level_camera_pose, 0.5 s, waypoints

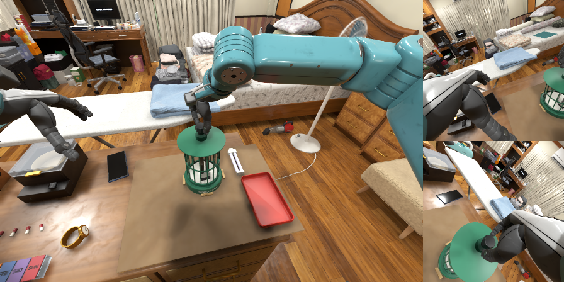R -29 282 382, 0 100 0, -50 1 86, 23, tips 15 21 124, 16 73 126, 7 44 72. L -275 232 283, 37 92 13, 34 0 -94, 96, tips 15 25 116, 21 -118 116, 4 -119 118. Base. Head -17 42. Camera 536, 0 67 75, 100 0 0
R493570346500600500450501586023t500500500i500500500m500500500 L431558321537592513534500406096t500500500i500500500m500500500 B500500500 E500500

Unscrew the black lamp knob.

R493570346500600500556500583023m500500503
